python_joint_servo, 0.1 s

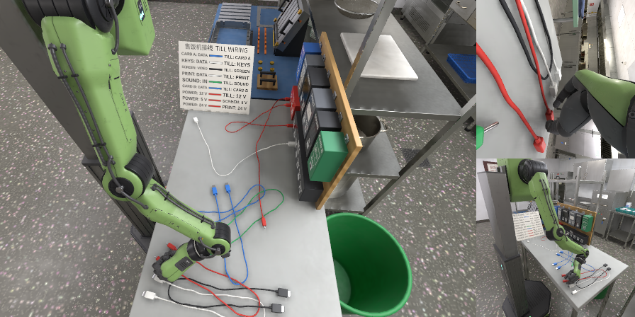R joints 0 25 51 -108 89, 122 -420 838, -68 37 -63, -50 -87 3, 16, tips 15 25 124, 15 68 125, 7 44 74, -10 41 66. Torso joints 920. Base. Camera 331 -623 1628, 3 61 -79, 100 -2 2
arm.servo_j([-0.008, 0.432, 0.895, -1.890, 1.558])
arm.gripper.move(0.016)
arm.move_thumb(0.015, 0.025, 0.124)
arm.move_index(0.015, 0.068, 0.125)
arm.move_middle(0.007, 0.044, 0.074)
arm.move_ring(-0.010, 0.041, 0.066)
torso.move(0.920)
base.move(0.000, 0.000, 0.000)

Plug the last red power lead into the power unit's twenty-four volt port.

arm.servo_j([-0.004, 0.425, 0.873, -1.862, 1.567])
arm.gripper.move(0.010)
arm.move_thumb(0.015, 0.029, 0.124)
arm.move_index(0.015, 0.064, 0.125)
base.move(0.000, 0.000, -0.001)
